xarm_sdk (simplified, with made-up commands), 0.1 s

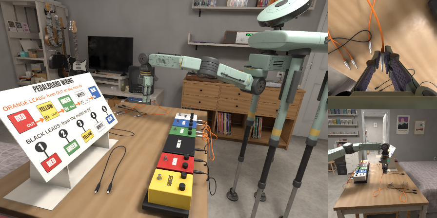R 866 -59 894, 1 0 -100, -48 88 0, 12. Base. Camera 850 1036 1216, -9 -94 -33, -100 8 5
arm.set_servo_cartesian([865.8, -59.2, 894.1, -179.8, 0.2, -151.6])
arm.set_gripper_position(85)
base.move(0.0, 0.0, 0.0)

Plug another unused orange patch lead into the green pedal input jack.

arm.set_servo_cartesian([839.1, -25.3, 905.0, -179.9, 0.0, -155.3])
arm.set_gripper_position(0)
base.move(0.1, 0.0, 0.0)
